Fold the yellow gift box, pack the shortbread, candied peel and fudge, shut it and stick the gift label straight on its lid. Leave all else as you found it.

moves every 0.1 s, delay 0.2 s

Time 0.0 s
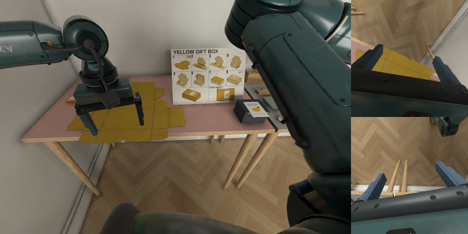C542 R601580296500600501405500469110e532509319 L461572317500600501405500468110e400516274 E482542

hold
B504502496
B513507484
B527514469
B539521455
B549525445
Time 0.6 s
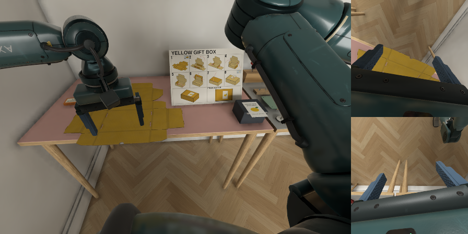C542 R601580296500600501405500469110e532509319 L461572317500600501405500468110e400516272 E482542

B554527439
B554527439
B551525442
B544522450
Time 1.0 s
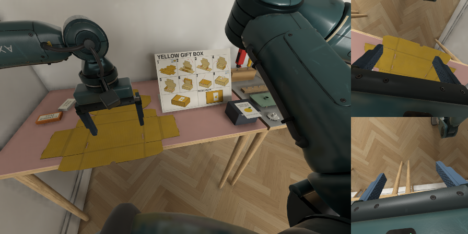C542 R601580296500600501405500469110e532509317 L461572317500600501405500468110e401516269 E482542

B533517462
B520511476
hold
hold
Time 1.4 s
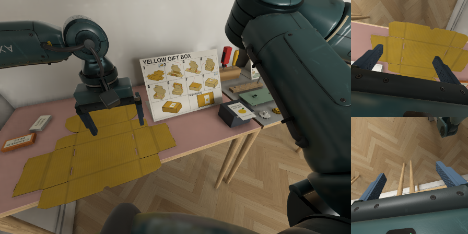C542 R602580296500600501405500469110e532509318 L461572317500600500405500468110e401516271 E482542

hold
hold
hold
hold
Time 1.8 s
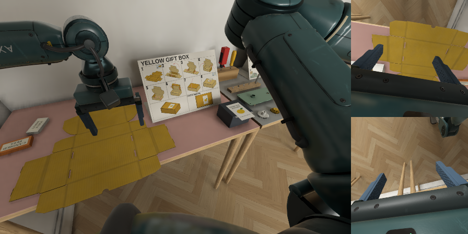C542 R601580296500600501405500469110e532509319 L461572317500600501405500468110e400516274 E482542

hold
R500501500 L500501500
R500506500e500506500 L500506500e500506500
R500514500e500515500 L500515500e500515500
R500522500e500522500 L500522500e500522500
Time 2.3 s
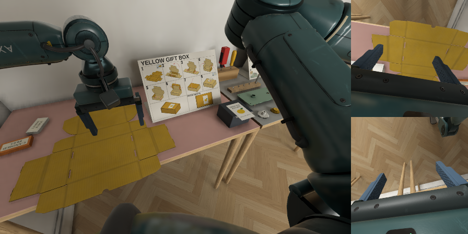C542 R601580296500600501405500469110e532509319 L461572317500600501405500468110e400516274 E482542

R500527500e501524501 L500527500e500525500
R500527500e501524501 L500527500e500525501
R500524500e500523501 L500524500e500523500
R500521500e500522500 L500521500e500521500
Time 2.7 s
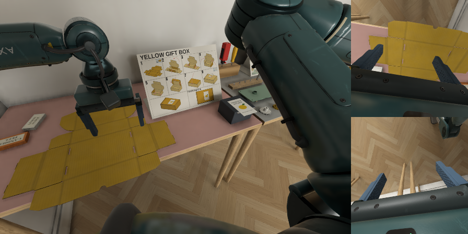C542 R601581296500600501405500469110e532510319 L461573317500600501405500468110e400517274 E482542

R500516500e499519499 L500516500e500519499
R500508500e499512498 L500508500e501512499
L500502500
R500500500
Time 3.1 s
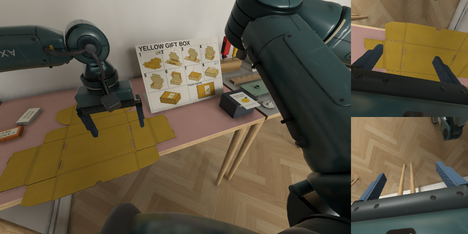C542 R601581296500600501405500469110e532510319 L461573317500600501405500468110e400517274 E482542

hold
hold
hold
E514500
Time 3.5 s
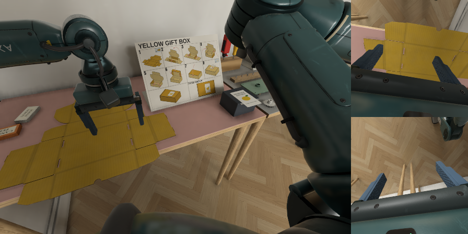C542 R601580296500600501405500469110e532509319 L461572317500600501405500468110e400516273 E482542

E541499
E576499
E604498
E619498
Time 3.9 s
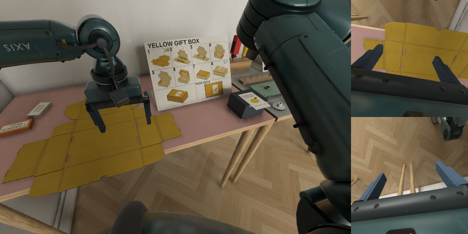C542 R607580287500600501403500477110e540509316 L469572320500600501403500476110e404516282 E487542

E616498
E595498
E560499
hold
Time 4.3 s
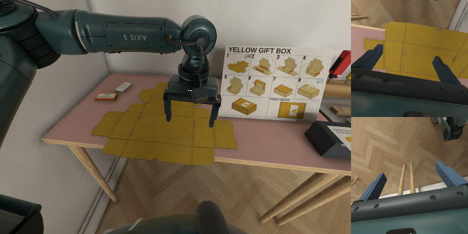C541 R622580231500600500403500524110e575509288 L514572325500600501403500523110e440516320 E515541

hold
hold
hold
hold
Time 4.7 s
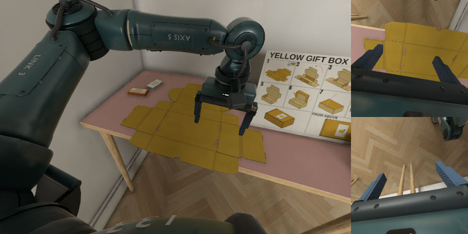C541 R621580213500600500408500539110e583510276 L529572321500600501407500538110e454517328 E523541

hold
R493483484493503504497 L499502502498496499495
R486465468487506508493 L497503505497492499490
R482456461484507509500 L496504507496491498500
R482457461483507510497 L497504506496491498495
R482456461483507510500e513503495 L497505506496490498500
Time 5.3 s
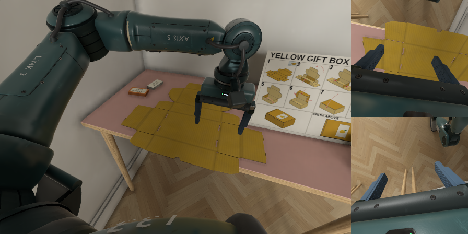C541 R618573206495600492409499543103e584510276 L528573322501600498406502533101e453517329 E524541

R482456461483507510497e515501493 L497504506496490499495
R481455462483507510500e517502491 L496504506496491499500
R481456464483508510497e518504491 L497504506497491498495
R481456468483508510500e518505491 L497505507497491498500
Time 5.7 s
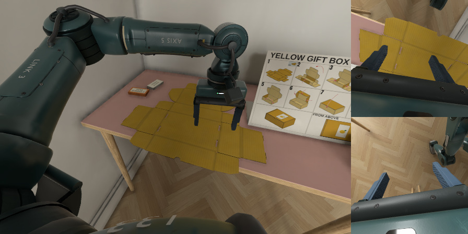C541 R611555190481593470414499551097e589511274 L527574325504600493402506519091e450520330 E524541

R480454473484509510497e517505491 L497504507496491499495
R479454480484510510500e516507492 L497504506496491499500
R478454487485510509497 L497504506496490498495
R477455495486511509500 L497504506496490498500
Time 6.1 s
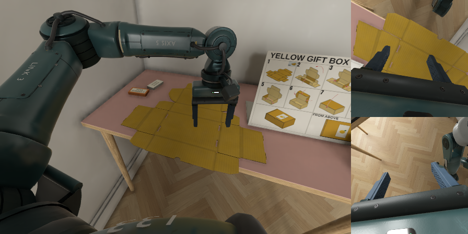C541 R604537177464581453421500561091e596512270 L526576328508599489401509506081e446522330 E524541

R475455501486512509497 L497504507496491498496
R474455509487513509500 L497504507497491498500
R474454515488514508500e506507498 L497503506497491498495
R472455523488515507500e504506499 L497504506496491499500
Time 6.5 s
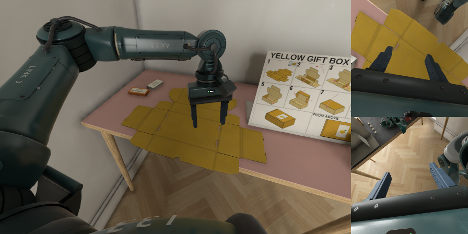C541 R594518174447565445431505572085e601515267 L524578330513598484401511491072e443524331 E524541

R472456528489515507495e504506499 L497504507496491499495
R472456532489516507500e505505498 L497504507496491498500
R472456533489516507500e505503497 L497504506496490498495
R471456533489516507500e505500495 L497504506496490498500
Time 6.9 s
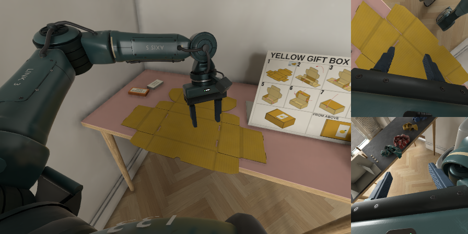C541 R583499182431550448446512583080e603518267 L523579333517597481403513478062e440526331 E524541

R472456534489516507495e506498493 L498504507496491499495
R472457534489517506500e506495492 L497504507496491499500
R473458534490517506497e505493492 L497503506497491498496
R473461536491517505500e504492492 L497504506497491498500
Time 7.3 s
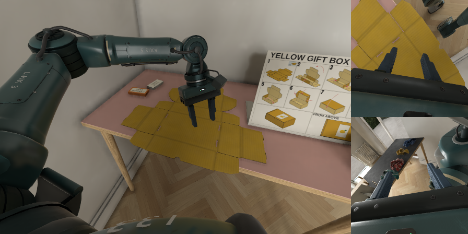C541 R570480196416535459465522591075e605518265 L522581336523595478408514463052e437528331 E524541

R474466538492516505497e503493493 L497504507496491498495
R474472541493517504500e502494495 L497504507496490499500
R474477543494517502497e501493495 L497504507496490498495
R475483544495518500500e500493496 L498503507496491498500
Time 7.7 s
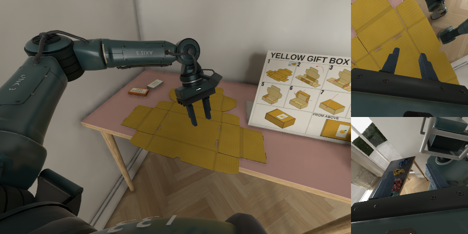C541 R559464211406525476485533593069e607514262 L521583339528593477414514451043e433530330 E524541

R475488547497518500497 L497504507496491498495
R476493550498518498500 L498503507497491499500
R476498551499519497496 L497504507497491499495
R477503553501519495500 L497504507496491498500
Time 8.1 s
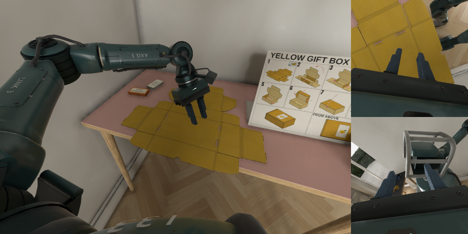C541 R547456230403523499508540591063e607512261 L519584342534591475422513438033e430532330 E524541

R478508554501519494497e495497503 L497504507496490498496
R478511554501518493500 L497504508496490498500
R479514552502517492497 L497504507496491499495
R481518548503516491500 L498503507496491498500
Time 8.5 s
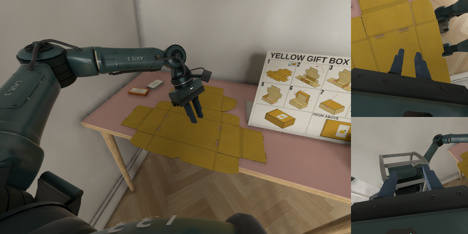C541 R537457252408529524535538586056e605510261 L518586345540589476432511428024e427534329 E524541

R483522543503514490497 L497503507497491498495
R485528538503512488500 L497504507497490498500
R487533535503510487500 L497504507496491499496
R490538530503508486500 L497504507496491499500
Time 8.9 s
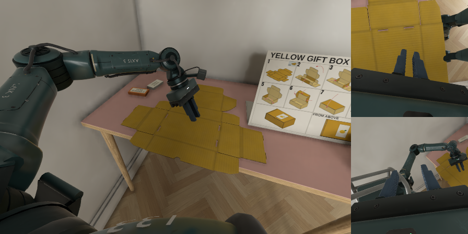C541 R529464272420539545558530576050e603509262 L517587348545586477442508419014e424536329 E524541

R492542526503506485497e497509508 L497504508496491498497
R494546520503504484500e499512508 L497504507496491498500
R495552517503503482500e501514507 L498504508496490498495
R497555514503501481500e504515504 L498506507497491499500
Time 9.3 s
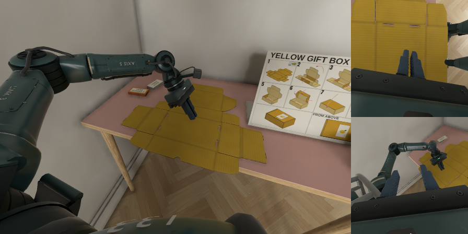C541 R524479285435551556571513569047e602512265 L516589351550584478454505411005e422538328 E524541

R498557512503500480497e509510496 L497509506497493499500
R499558510503500480500e509507495 L498515504498495499500e498504499
R499557510502500480500 L499521502499497499500
R499557510502499481500 L500525500
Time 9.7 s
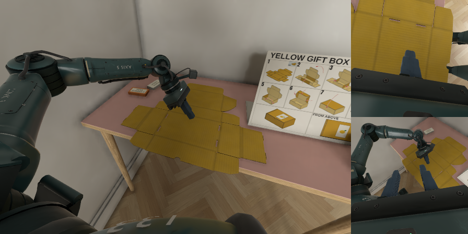C541 R522503292452563561573490568044e604517266 L515592354555581481466501406000e420539327 E524541

R499558511502499480500 L500527500
R500558511503500480500 L500519500
R499557511503500480496 L500510500
R499557510503499480500e492497506 L500505501
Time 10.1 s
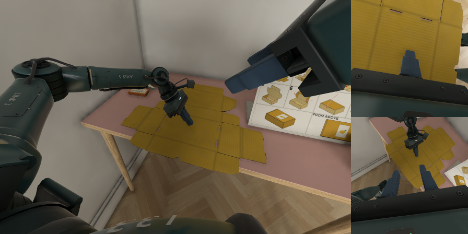C541 R522527296471572564566467568044e604522268 L514602354556581481468500405000e420543327 E524541

R499556510503499481495e488494507 L500505500
R499555510503500481500 L500505499
R499555511502500480500 L500505500
R499556511502500480500e470501519 L500505500
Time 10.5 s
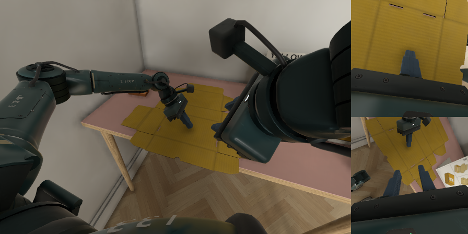C541 R521551301492573567552446566039e600522271 L514605354556581481468500405000e421545327 E524541

R499555511503500481500e465496518 L500504500
R499555511503499481500e462503519 L500504500
R499555509503499483497e458506518 L500504500
R499556506502500488500e460509515 L500503500
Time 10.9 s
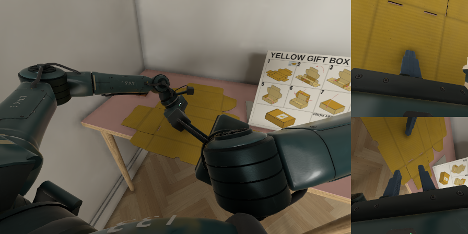C541 R521575305512570570534430563039e587523279 L514607354556581481468500405000e421545327 E524541

R500552504501500494500e472516511
R501534501
hold
R500501500
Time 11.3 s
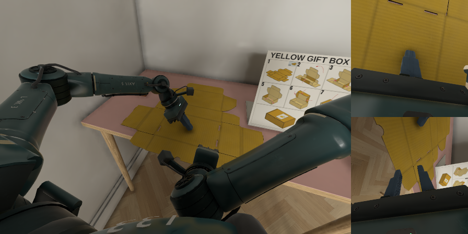C541 R521598308524564573521423560036e572527286 L515607354556581481468500405000e421546328 E524541

hold
R500502501500500499500
R501511507500499499500 L500503500
R502521513 L500504500
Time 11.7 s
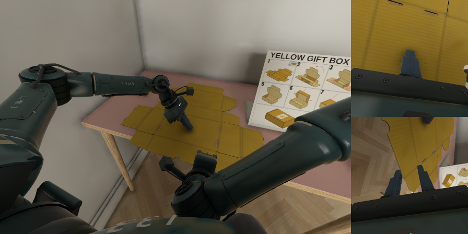C541 R521601308524564573521423561036e571529286 L514607354556581481468500405000e421546327 E524541

R504522517
R506517519
R507505518
R506494516
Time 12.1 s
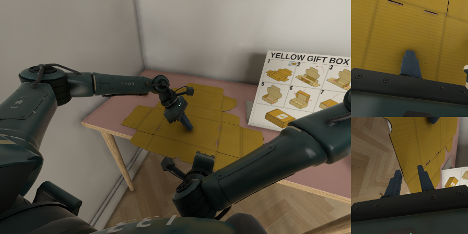C541 R521608313524564573520423561036e571533287 L514607354556581481468500405000e421546328 E524541

R505482515
R504477514501500500474
R502482509502500500500
R501492504503500499467 L497502498499499501510
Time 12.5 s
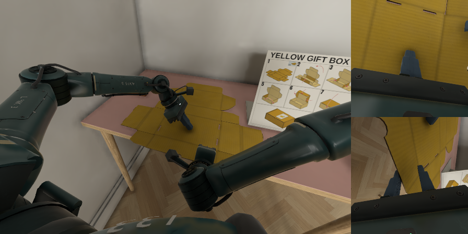C541 R523607319524565573520424561037e574531286 L515607355557580482468501405000e421546328 E524541

R501497503500500500500 L489488502497495501509
R502497504494501502500 L480471508495491500516
R502496505488501504500 L475465518494487499500
R502497504483500506500 L473469526493486498515
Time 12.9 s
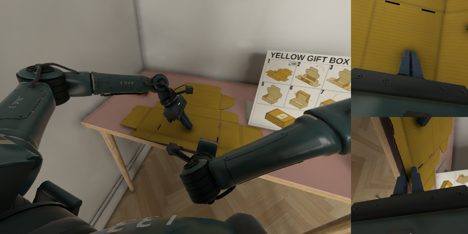C541 R524603321523563574519423561008e575528285 L513605355557581483471500404008e419545327 E524541

R503497505482500507500e513497494 L472477533493485498500e487492493
R502496506481501507500e516495493 L471480537493484498508e491492495
R501497507481501508500 L471482538493484498500
R500497508481502508500 L472483538493483498506
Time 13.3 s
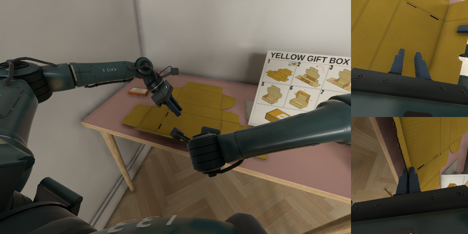C541 R525601323520578559523438575003e582526282 L501593365562577487491491401024e411541323 E524541

R498498511482503508500 L474484537493483498500
R495499512482504508500 L476488535493484498505
R493500513482505508500 L479492534493484498500
R493500514482505508500 L482496532494483498504
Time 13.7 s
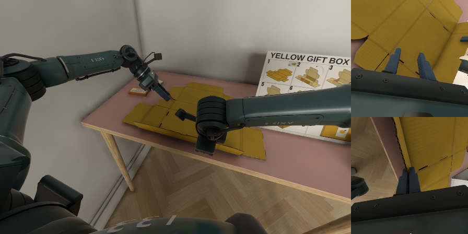C541 R524599327513593536530462588003e585526281 L489585380567574495514480403038e410540322 E524541

R494501513482504508500 L486501529494483498500
R495500512484503509500 L488504528493484498504
R498494507493502512500 L490506527493484498500
R501488503501502514500 L490506526493483498503
